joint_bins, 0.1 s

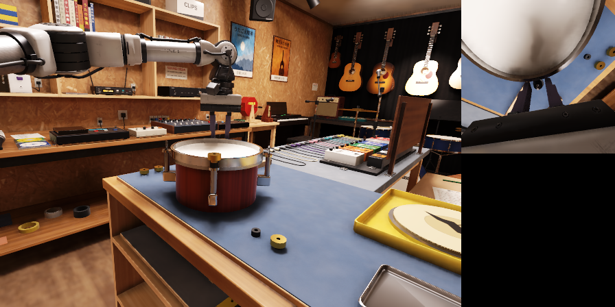R joints -38 104 95 61 -105 -93 -67, 882 82 138, 0 -1 -100, -70 71 -1, 28. Torso joints 586. Base. Camera 394 -431 263, 70 67 -24, 70 -71 5

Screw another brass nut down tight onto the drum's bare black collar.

128 129 127 127 128 126 129 66 128 128 128 128
